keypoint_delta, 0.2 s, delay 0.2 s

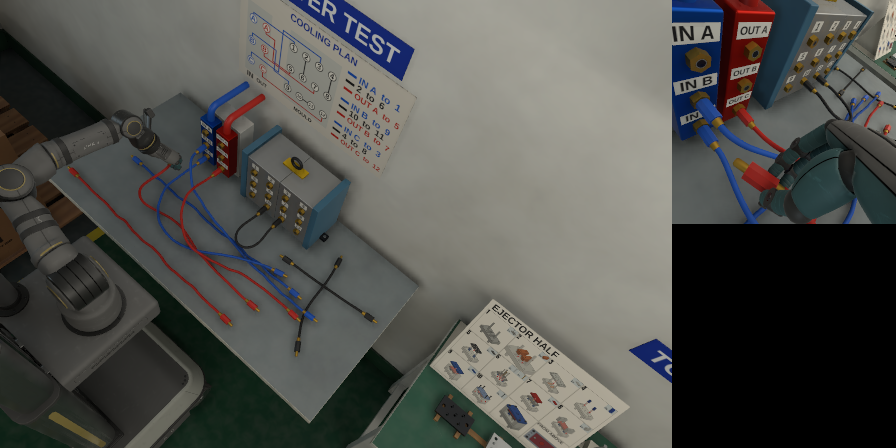R -263 1246 921, -6 94 34, 91 19 -36, 10, tips 13 25 104, 18 49 105, 3 46 106. Base. Camera 1392, 17 84 51, 98 -19 0

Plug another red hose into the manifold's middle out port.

R579522498529498513504496510t502523491i498486494m500492496
